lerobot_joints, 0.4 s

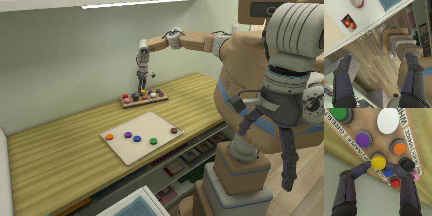R joints 95 59 -123 47 -61 19 20, 408 -638 61, 13 -6 -99, 43 90 0, 32, tips 0 -23 146, 0 25 147. L joints 11 147 22 132 -58 60 -113, 224 341 370, 0 0 -100, 0 -100 0, 126, tips 0 75 146, 0 -74 147. Torso joints 546. Base. Camera 465 595 661, -13 -84 -52, -98 17 -3
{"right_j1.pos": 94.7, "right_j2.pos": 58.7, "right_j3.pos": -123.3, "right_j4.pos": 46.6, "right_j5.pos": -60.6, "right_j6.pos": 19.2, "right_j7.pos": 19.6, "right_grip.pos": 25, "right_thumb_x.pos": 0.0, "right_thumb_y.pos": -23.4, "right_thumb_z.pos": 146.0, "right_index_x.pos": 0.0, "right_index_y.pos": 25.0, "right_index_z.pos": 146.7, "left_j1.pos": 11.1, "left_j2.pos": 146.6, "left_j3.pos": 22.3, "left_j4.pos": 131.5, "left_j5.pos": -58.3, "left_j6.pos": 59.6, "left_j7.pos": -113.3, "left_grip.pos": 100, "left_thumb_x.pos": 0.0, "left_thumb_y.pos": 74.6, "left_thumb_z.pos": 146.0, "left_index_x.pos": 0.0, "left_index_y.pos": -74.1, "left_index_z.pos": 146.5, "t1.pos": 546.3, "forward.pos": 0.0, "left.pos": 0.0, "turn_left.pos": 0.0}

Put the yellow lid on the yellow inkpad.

{"right_j1.pos": 93.3, "right_j2.pos": 58.2, "right_j3.pos": -123.2, "right_j4.pos": 45.4, "right_j5.pos": -59.6, "right_j6.pos": 19.9, "right_j7.pos": 19.5, "right_grip.pos": 14, "right_thumb_x.pos": 0.0, "right_thumb_y.pos": -20.4, "right_thumb_z.pos": 145.1, "right_index_x.pos": 0.0, "right_index_y.pos": 21.1, "right_index_z.pos": 145.8, "left_j1.pos": 11.1, "left_j2.pos": 146.6, "left_j3.pos": 22.3, "left_j4.pos": 131.5, "left_j5.pos": -58.3, "left_j6.pos": 59.6, "left_j7.pos": -113.3, "left_grip.pos": 100, "left_thumb_x.pos": 0.0, "left_thumb_y.pos": 74.6, "left_thumb_z.pos": 146.0, "left_index_x.pos": 0.0, "left_index_y.pos": -74.1, "left_index_z.pos": 146.5, "t1.pos": 546.3, "forward.pos": 0.0, "left.pos": 0.0, "turn_left.pos": 0.0}
